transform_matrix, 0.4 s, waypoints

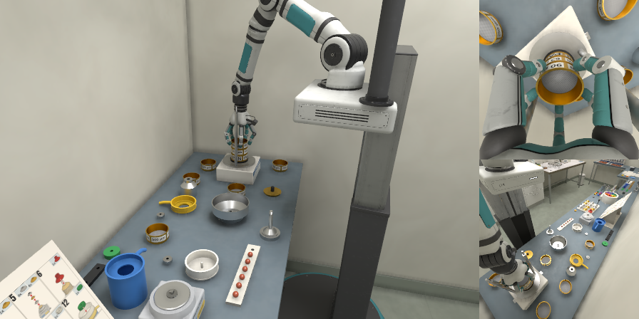R 506 -215 180, 1 1 -100, 99 15 1, 81, tips 0 -46 147, 46 -14 146, 29 40 147, -29 40 147, -45 -14 146. Base. Camera -49 1170 749, 34 -85 -41, -93 -38 1
matrix: -0.151 0.988 0.010 0.506 0.988 0.151 0.007 -0.215 0.006 0.011 -1.000 0.180; gripper: 0.081; thumb: 0.000 -0.046 0.147; index: 0.046 -0.014 0.146; middle: 0.029 0.040 0.147; ring: -0.029 0.040 0.147; little: -0.045 -0.014 0.146
base: 0.000 0.000 0.000

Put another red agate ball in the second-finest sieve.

matrix: -0.150 0.989 0.000 0.506 0.989 0.150 0.003 -0.215 0.003 0.000 -1.000 0.206; gripper: 0.088; thumb: 0.000 -0.052 0.147; index: 0.050 -0.017 0.146; middle: 0.031 0.043 0.147; ring: -0.031 0.042 0.147; little: -0.050 -0.016 0.146
